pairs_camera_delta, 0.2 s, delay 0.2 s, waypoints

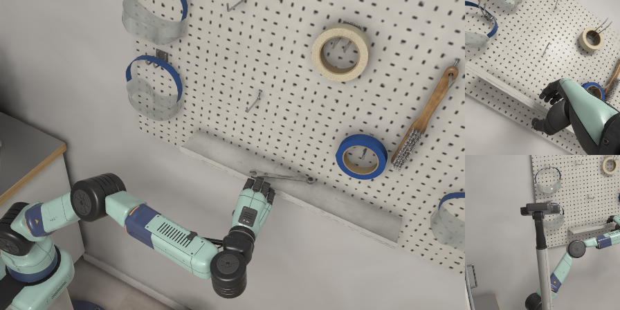R 41 101 1021, 13 -14 98, 31 -93 -17, 45, tips 15 17 124, 21 77 125, 4 77 125, -12 78 122, -27 80 109. Camera 2064, 13 -70 -71

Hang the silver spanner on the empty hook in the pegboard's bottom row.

position x=+20 y=+5 z=+1 rotation rx=+2.6 ry=+0.8 rz=-3.9 grip=-1 thumb thumb_x=+0 thumb_y=+0 thumb_z=+0 index index_x=+0 index_y=+0 index_z=+0 ring ring_x=+0 ring_y=+0 ring_z=+0
